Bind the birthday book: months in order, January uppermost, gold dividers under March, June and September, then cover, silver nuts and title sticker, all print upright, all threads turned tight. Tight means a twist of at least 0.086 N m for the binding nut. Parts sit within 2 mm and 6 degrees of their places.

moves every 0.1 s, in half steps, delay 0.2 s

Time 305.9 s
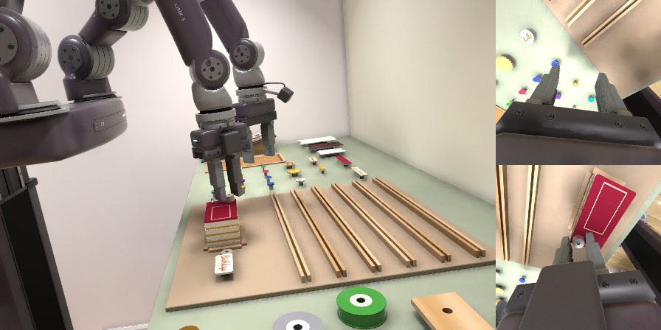C513 R485555423500600500431500428024e456434416 L502549469500600500428500431057e466433479

R498500501500394500500
R498498501499396498500
R497498500499396498500
R497498500498396501500
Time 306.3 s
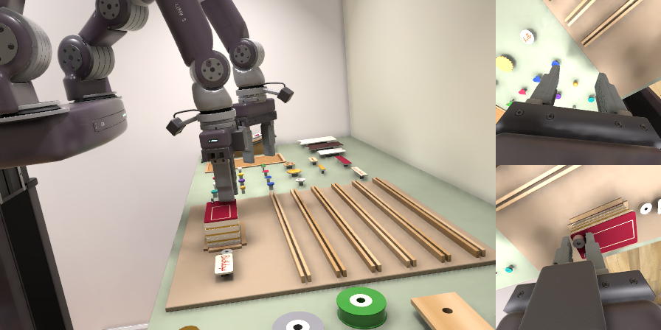C513 R485555423500600500495500400024e457434416 L502549469500600500428500431057e466433479

R498498501498396501500
R500498500499396498500
R500498500499396498500
R498498501498394501500
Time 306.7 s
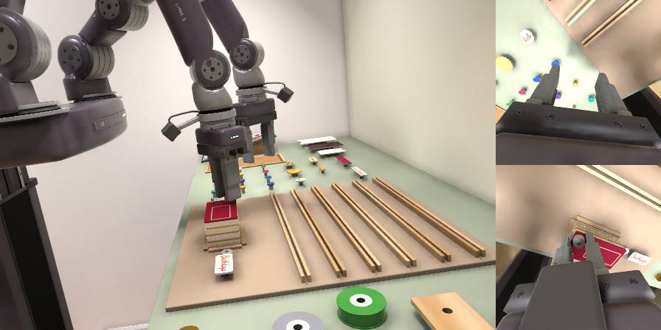C513 R485555423500600500568500427024e457434416 L502549469500600500428500431057e466433479

R497498500498396501500
R497498500499396498500
R498498501499410498500
R498498501500436500500e494504499 Le500500500
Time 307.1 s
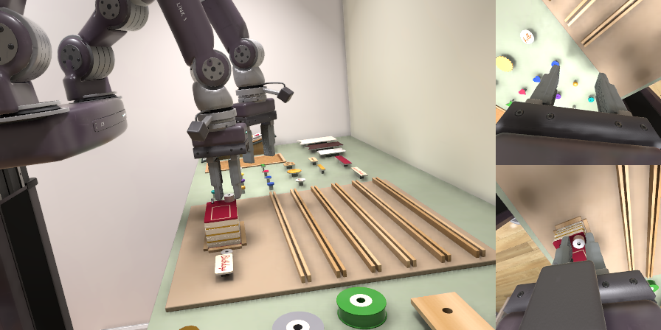C513 R485555423500600500600500508024e457434416 L502549469500600500428500431057e466433479

R497500500500466500500
R497498500500488500500
R498498501500498500500
hold
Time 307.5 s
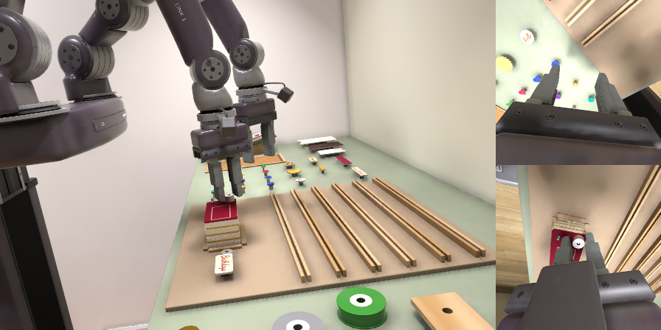C513 R485555423500600500588500547024e457434416 L502549469500600500428500431057e466433479

hold
R497498500500500500476
hold
hold
